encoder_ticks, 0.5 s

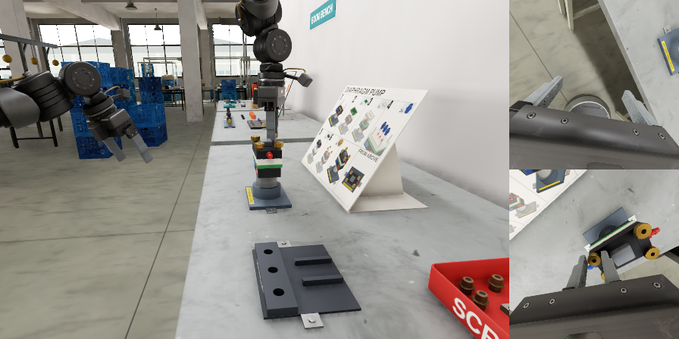R joints 88 -3 -133 47 -55 26 -141, 646 -120 156, 0 0 -100, -94 -33 0, 26. L joints -6 2 -16 121 0 -90 16, 427 157 111, 40 -11 -91, -3 -99 11, 110. Torso joints 912. Base. Camera -7 -512 298, 79 54 -29, 56 -83 -2
3048,2017,538,2583,1423,2340,447,26,1981,2071,1861,3428,2051,1021,2232,110,912,0,0,2048

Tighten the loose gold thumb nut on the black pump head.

3075,2007,455,2622,1505,2383,226,0,1981,2071,1862,3428,2052,1021,2230,110,912,0,0,2048
